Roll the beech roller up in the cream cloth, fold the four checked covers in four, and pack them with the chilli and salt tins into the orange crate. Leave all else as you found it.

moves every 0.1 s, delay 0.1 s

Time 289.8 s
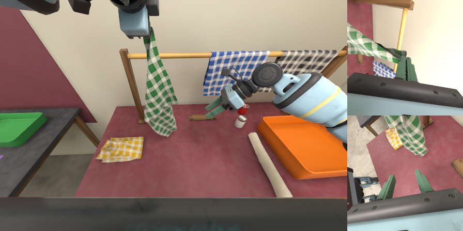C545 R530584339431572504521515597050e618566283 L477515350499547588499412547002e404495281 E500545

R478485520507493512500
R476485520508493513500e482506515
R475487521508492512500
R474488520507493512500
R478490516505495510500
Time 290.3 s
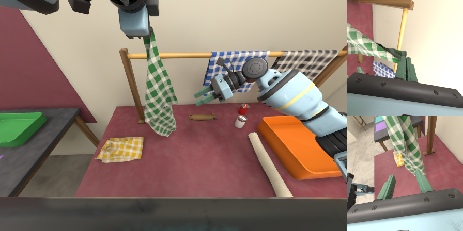C545 R518576350416555501504504600050e606570291 L477515350499547588499412547002e404495280 E500545

R484494510503497506500
R492497505502498503500
hold
hold
hold
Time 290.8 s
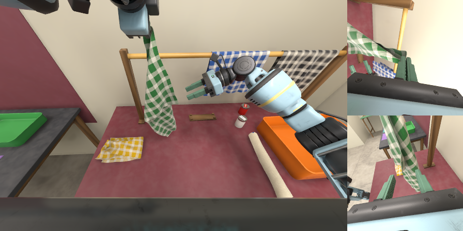C545 R512574354412547499499500600050e602572294 L477515350499547588499412547002e404495280 E500545

R494503498
R487506495500500500495
R480509493
R478510492
R479511495
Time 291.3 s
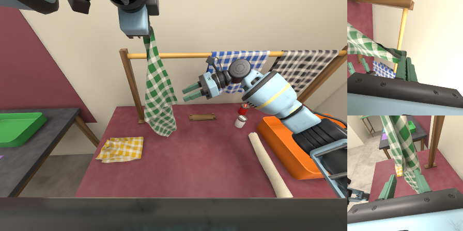C545 R507576352412547499499500600045e600573294 L477515350499547588499412547002e404495280 E500545

R481510498500500500496
R483508499e492501504
R486508499
R489505500
R493504500
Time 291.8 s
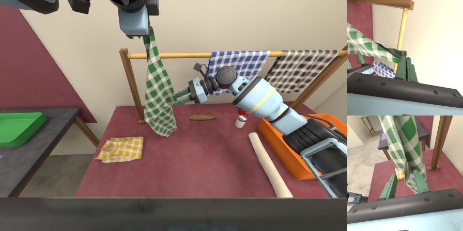C545 R497581350412547499499500600041e596575296 L477515350499547588499412547002e404495280 E500545

hold
hold
R500500500500500500494
hold
hold
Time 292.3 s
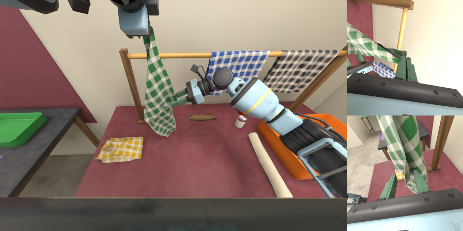C545 R495582351412547499499500600039e594576296 L477515350499547588499412547002e404495280 E500545

R500500500500500500494
hold
R500500500500500500494
hold
R500500500500500500494
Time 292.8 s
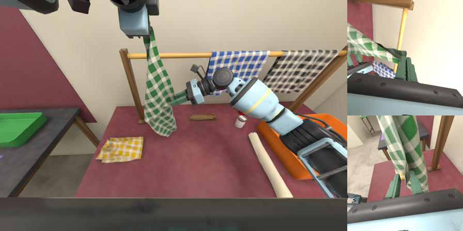C545 R495582351412547499499500600023e594576296 L477515350499547588499412547002e404495280 E500545

hold
R500500500500500500494
hold
R500500500500500500497
hold
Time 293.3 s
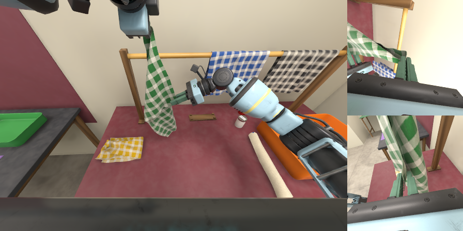C545 R495583351412547499499500600006e594576296 L477515350499547588499412547002e404495280 E500545

R500500500500500500497
hold
hold
hold
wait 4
R506496498501501497500 L496500499499500500500
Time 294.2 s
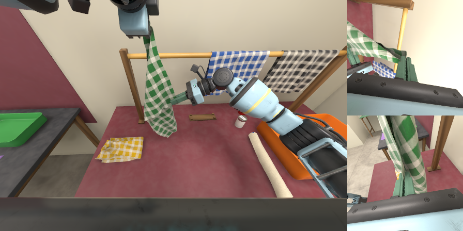C545 R495583351412547499499500600002e594576296 L477515350499547588499412547002e404495280 E500545

R512491496502503494500 L493500497497500500500
R517486495503504490500 L489500494495500500500
R520484493504504488500 L487501493493500500500
R522483491504504487500 L486502492493500500500
R522483490504504487500 L487502491493500500500
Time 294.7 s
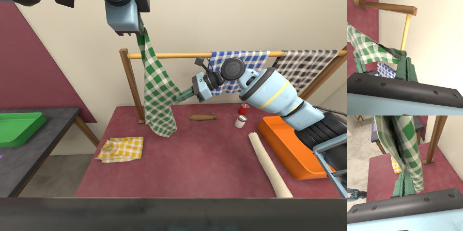C545 R503576348421560507505494600002e600568296 L472516347500554584499416554002e400496279 E500545

R520482490504505487500 L488502490492500500500
R518482489503505487500 L489501489492500500500
R517482487503503487500 L491502488492500500500
R516481486502501487500e505472498 L492503487490500500500
R515481484501500487500 L493505485489500501500
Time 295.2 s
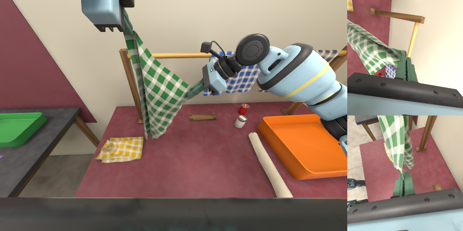C545 R513566342438577517510486599002e607555294 L466517341500566575499425566002e396497277 E500545

R515480483500500488500 L493506483489499501500e496497494
R514480481500500488500 L493508481488499500500
R514479480500500488500 L494508479488500500500
R513480479500500488500 L494509478489500500500
R512481479500500488500 L494510478489500500500
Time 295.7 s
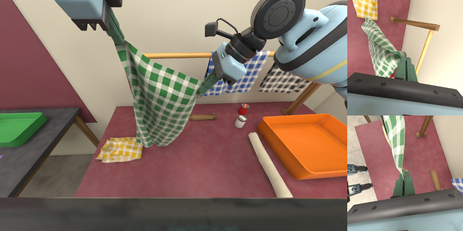C545 R521555331457589517507484598002e608542293 L463521331499580560499440580002e393497275 E500545

R510483479500500488500 L496510478488500500500
R509485478500500488500 L497510477488500500500
R508488478499500490500 L498510477489500500500
R506490477498500492500 L498509477489500500500
R504491477497499493500 L499509477489499500500
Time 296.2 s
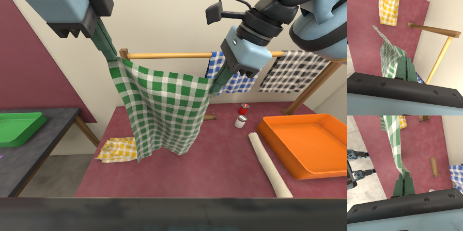C545 R526547320476596517503483599002e605531292 L461526319500591542500458591002e391498274 E500545

R503491477496499494500e496484497 L499509477490499500500e498499497
R503491476496500494500e498480494 L499510477490500500500e497499497
R504492475496500494500e500478491 L499509476490500500500
R503493475496500495500e501477489 L499510475490500500500
R503493476496500495500e500478489 L499510475490500500500
